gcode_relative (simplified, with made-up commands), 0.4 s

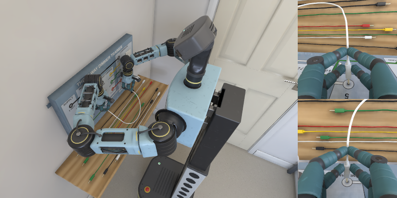R 472 -209 157, 0 -3 -100, -1 100 -3, 0, tips 19 -5 130, 19 6 131, -19 10 131, -19 -12 131. L 477 52 228, -2 -14 -99, 4 99 -14, 0, tips 19 6 131, 19 -7 131, -19 -10 132, -19 14 132. Base. Camera 2 545 1016, 26 -62 -74, -90 -43 5

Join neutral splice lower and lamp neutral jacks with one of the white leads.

T1 G91 G1 X4.7 Y0.6 Z-0.7 A-0.1 B-3.6 C0.2 S0.3
T2 G91 G1 X4.3 Y0.1 Z2.6 A0.1 B-4.3 C0.5 S0.0
